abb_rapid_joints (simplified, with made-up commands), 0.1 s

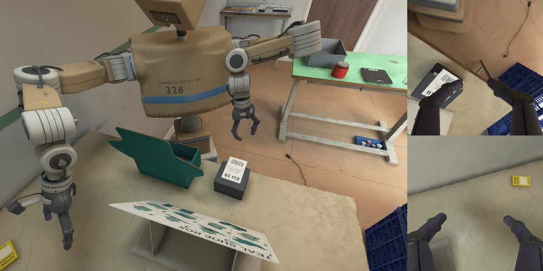R joints 114 35 -113 70 -84 -8 -96, 539 -452 203, 29 -37 -88, -79 -62 -1, 101, tips 0 -59 146, 0 59 147. L joints 118 16 -100 132 -84 14 124, 305 187 167, 15 17 -98, -18 97 14, 42, tips 0 29 146, 0 -29 146. Torso joints 479. Base. Camera 822 -99 735, -70 14 -70, 23 97 -3
T_ROB_R: MoveAbsJ [113.8,34.6,-113.1,69.7,-83.8,-7.6,-95.6], v10, fine, tool0;
T_ROB_R: g_MoveTo 101.5;
T_ROB_R: Set_thumb [0.0,-59.1,146.3];
T_ROB_R: Set_index [0.0,59.0,146.9];
T_ROB_L: MoveAbsJ [118.1,15.6,-99.7,132.2,-83.7,13.7,123.5], v10, fine, tool0;
T_ROB_L: g_MoveTo 41.6;
T_ROB_L: Set_thumb [0.0,29.2,146.2];
T_ROB_L: Set_index [0.0,-29.0,146.5];
Set_torso [479.1];
Set_base [0.0,0.0,0.0];

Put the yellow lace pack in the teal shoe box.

T_ROB_R: MoveAbsJ [114.0,36.2,-114.6,71.0,-82.4,-8.1,-95.8], v80, fine, tool0;
T_ROB_R: Set_thumb [0.0,-58.8,146.2];
T_ROB_R: Set_index [0.0,59.3,146.9];
T_ROB_L: MoveAbsJ [118.1,15.6,-99.7,132.1,-83.7,13.8,123.5], v10, fine, tool0;
T_ROB_L: g_MoveTo 41.8;
T_ROB_L: Set_index [0.0,-29.6,146.5];
Set_base [0.1,0.0,0.0];
